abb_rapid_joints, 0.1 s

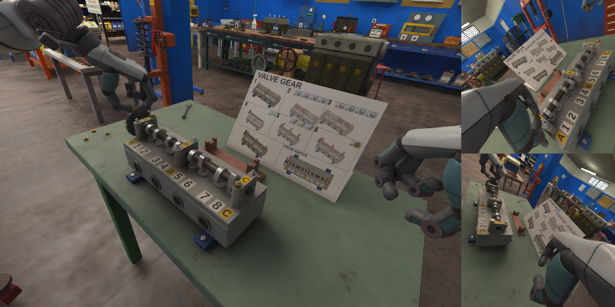R joints 143 80 -89 106 110 -71 -19, 666 -414 221, -1 0 -100, 70 72 0, 10, tips 24 37 133, 26 80 135, 9 54 92. L joints 148 70 -95 134 84 -68 41, 594 196 192, 1 0 -100, -89 46 0, 0, tips 24 -42 132, 28 -71 135, 8 -55 79. Torso joints 291. Base. Camera 341 -347 448, 64 50 -58, 65 -76 6
T_ROB_R: MoveAbsJ [143.3,79.7,-89.5,105.9,110.2,-71.5,-18.6], vmax, fine, tool0;
T_ROB_R: g_MoveTo 9.9;
T_ROB_R: Set_thumb [23.9,36.6,133.0];
T_ROB_R: Set_index [26.0,79.8,134.9];
T_ROB_R: Set_middle [8.8,54.1,92.4];
T_ROB_L: MoveAbsJ [148.4,69.7,-94.6,133.7,83.6,-67.5,40.7], vmax, fine, tool0;
T_ROB_L: g_MoveTo 0.2;
T_ROB_L: Set_thumb [24.5,-42.4,132.2];
T_ROB_L: Set_index [27.8,-70.7,134.8];
T_ROB_L: Set_middle [8.4,-55.2,78.6];
Set_torso [290.8];
Set_base [0.0,0.0,0.0];

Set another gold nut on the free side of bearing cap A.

T_ROB_R: MoveAbsJ [143.3,79.8,-89.4,106.0,110.1,-71.5,-18.6], vmax, fine, tool0;
T_ROB_R: g_MoveTo 9.6;
T_ROB_R: Set_thumb [23.8,36.2,132.9];
T_ROB_R: Set_index [25.6,79.7,134.9];
T_ROB_R: Set_middle [8.8,54.1,92.5];
T_ROB_L: MoveAbsJ [148.0,69.7,-94.7,133.9,83.5,-67.4,40.9], vmax, fine, tool0;
T_ROB_L: g_MoveTo 0.0;
T_ROB_L: Set_thumb [25.1,-46.6,130.5];
T_ROB_L: Set_index [28.5,-66.0,132.5];
T_ROB_L: Set_middle [8.4,-55.2,78.5];
Set_base [0.2,0.0,0.0];
